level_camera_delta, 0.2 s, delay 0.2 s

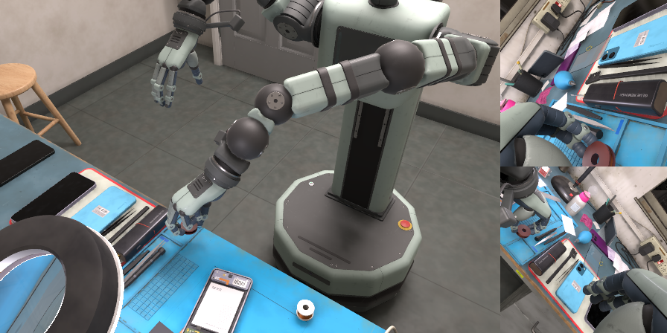R -139 458 743, 0 100 0, -57 0 -82, 81, tips 13 -10 103, 18 89 104, 3 90 105, -11 90 102. L -117 602 516, -11 99 -4, 86 12 50, 25, tips 13 -20 104, 20 -59 105, 5 -58 105, -8 -35 48. Camera 651, -1 67 75, 100 1 0

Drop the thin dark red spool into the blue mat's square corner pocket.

R500500500500500500500 L477522519499510502486t501486497i499507498m500505499r500500501
